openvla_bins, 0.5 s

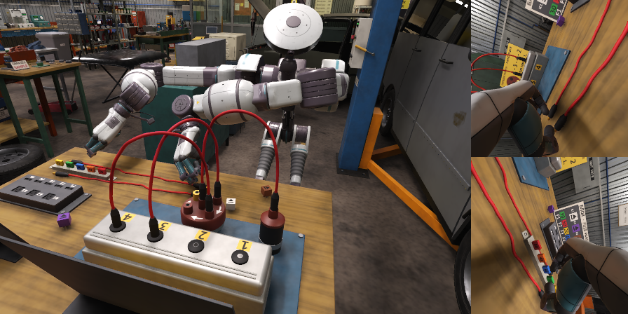R -520 -22 1017, -65 61 46, -19 46 -87, 14, tips 24 34 133, 26 83 136, 9 54 92. L -115 73 915, 51 84 17, 35 -39 85, 13, tips 24 -34 133, 26 -82 135, 9 -54 92. Base. Camera 536, 2 -88 -47

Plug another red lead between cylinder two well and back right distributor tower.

128 128 128 128 128 128 29 128 128 128 128 128 128 128 128 128 128 137 131 128 124 130 29 128 128 128 128 128 128 128 128 128 128 128 128
